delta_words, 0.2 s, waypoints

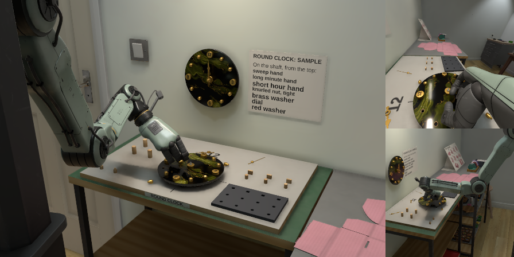R -54 602 1226, 39 89 23, 51 0 -86, 10, tips 22 36 129, 24 77 131, 8 52 89, -13 48 80. Base. Camera 1517, -1 38 93, 100 2 0

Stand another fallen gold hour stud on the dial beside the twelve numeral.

R down 8 open 1t500500500i500500500m500500500r500500500 B500500500
